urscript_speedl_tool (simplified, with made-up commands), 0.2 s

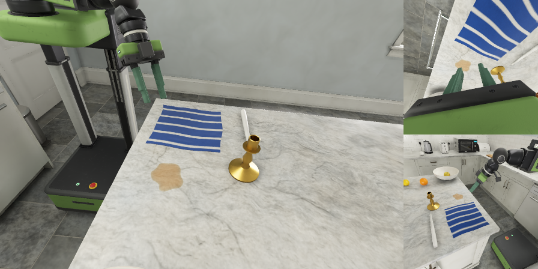R -113 275 487, 31 87 -38, 78 0 63, 40. Camera 1352, 5 64 77, 100 -9 0

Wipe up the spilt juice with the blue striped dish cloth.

speedl(in_tool([0.047, -0.004, 0.088, 0.00, 0.00, 0.00]), a=5)
rq_move(162)
